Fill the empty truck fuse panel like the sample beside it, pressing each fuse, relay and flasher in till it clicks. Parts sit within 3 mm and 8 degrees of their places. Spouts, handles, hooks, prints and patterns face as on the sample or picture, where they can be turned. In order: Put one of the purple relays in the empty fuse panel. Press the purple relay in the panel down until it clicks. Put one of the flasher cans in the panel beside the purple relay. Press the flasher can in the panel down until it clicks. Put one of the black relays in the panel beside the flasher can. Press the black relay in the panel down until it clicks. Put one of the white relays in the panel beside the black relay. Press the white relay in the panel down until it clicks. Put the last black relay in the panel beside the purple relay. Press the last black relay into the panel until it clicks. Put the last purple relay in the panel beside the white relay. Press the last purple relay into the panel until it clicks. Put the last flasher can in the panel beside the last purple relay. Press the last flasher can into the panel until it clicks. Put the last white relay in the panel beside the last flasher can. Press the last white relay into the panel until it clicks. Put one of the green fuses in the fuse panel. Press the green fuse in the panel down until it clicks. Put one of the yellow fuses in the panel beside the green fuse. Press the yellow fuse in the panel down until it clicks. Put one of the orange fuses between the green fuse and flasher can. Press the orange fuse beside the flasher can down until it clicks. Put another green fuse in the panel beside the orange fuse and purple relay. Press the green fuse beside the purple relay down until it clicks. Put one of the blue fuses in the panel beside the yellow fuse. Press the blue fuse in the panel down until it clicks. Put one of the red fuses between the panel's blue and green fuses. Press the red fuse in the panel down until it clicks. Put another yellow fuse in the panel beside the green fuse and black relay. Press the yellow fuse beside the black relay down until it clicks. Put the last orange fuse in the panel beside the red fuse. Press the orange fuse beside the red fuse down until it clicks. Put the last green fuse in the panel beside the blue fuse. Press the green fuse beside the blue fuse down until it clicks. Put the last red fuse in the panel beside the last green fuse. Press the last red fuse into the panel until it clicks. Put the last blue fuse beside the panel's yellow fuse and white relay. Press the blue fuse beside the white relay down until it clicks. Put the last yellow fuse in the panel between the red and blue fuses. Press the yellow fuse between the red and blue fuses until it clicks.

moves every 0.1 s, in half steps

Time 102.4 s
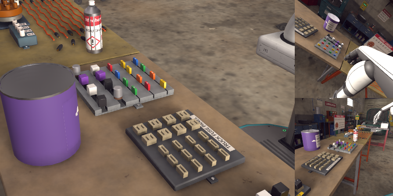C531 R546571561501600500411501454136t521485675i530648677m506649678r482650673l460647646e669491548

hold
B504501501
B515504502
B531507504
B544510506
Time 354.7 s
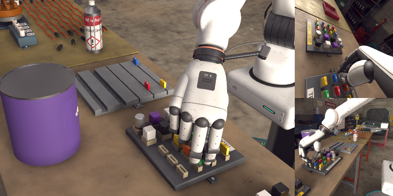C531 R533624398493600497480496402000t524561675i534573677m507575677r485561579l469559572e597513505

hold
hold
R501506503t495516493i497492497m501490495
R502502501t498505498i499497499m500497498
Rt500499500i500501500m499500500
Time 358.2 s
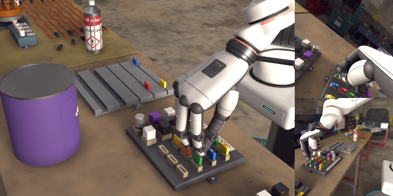C531 R532618398496600498413495451000t522560676i534574678m508573678r486558586l470557578e603512505

Rr500501497l500501497
Ri499499500r499501498l500500499
Rr499501500l500500501
Rr500501501
R499502502m501499499r500500501
R498510504r500500501
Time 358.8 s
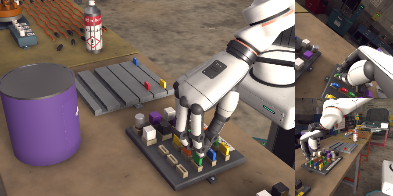C531 R532619398495600498413495451000t522560676i534574678m509573677r486559585l469557577e603512505

R498524504i500498499l501500501
R498534504t500502499
R498540504m500500501
R500540504t501506498i499498499m500500501r500500501l501499501
R501538507t500507499m500501503r500500502
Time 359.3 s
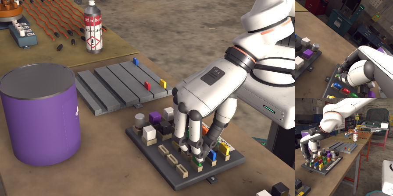C531 R531622398494600498413494451000t522557676i533572677m508569673r486559586l470557578e602513503

Rt500507498l500499502
Rr500500501
hold
R501532507
R503512508
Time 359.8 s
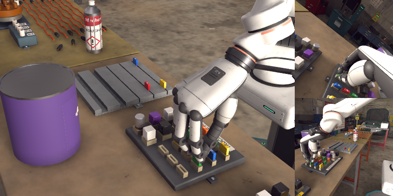C531 R532622398494600498413494450000t522558676i533572677m508569674r486558588l469556580e602513503

R504494509m501502503r500499501
R500480513t500501499i500503500m501506502r500499502l501500502
R493468526t499493500i501509501m500512502r500500503
R483466559500502500500t499489500i501510501m500512501r500500503l501499503
R472472592t499490501i500509501m500509501r500500503l500500503
